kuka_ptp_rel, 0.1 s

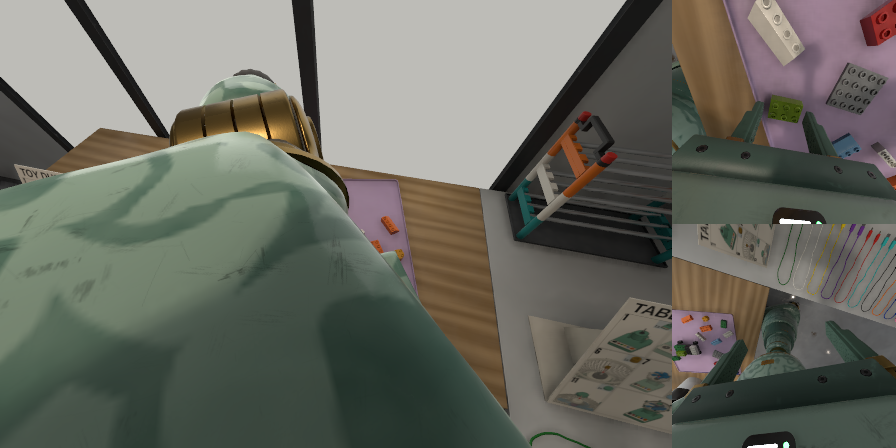R joints 128 34 -97 105 -98 116 -148, 391 -130 521, 0 0 -100, 0 -100 0, 110. L joints 7 77 -93 133 18 -65 68, 48 322 47, 1 1 -100, 65 76 1, 55. Torso joints 420. Base. Head 73 55. Camera 61 69 686, 17 55 -82, 96 -29 0

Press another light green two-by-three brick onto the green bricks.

R: PTP_REL {A1 -0.11, A2 -0.01, A3 -0.02, A4 0.03, A5 -0.03, A6 -0.09, A7 0.06}
L: PTP_REL {A1 1.31, A2 -0.18, A3 -1.41, A4 -0.30, A5 -0.10, A6 0.18, A7 0.30}
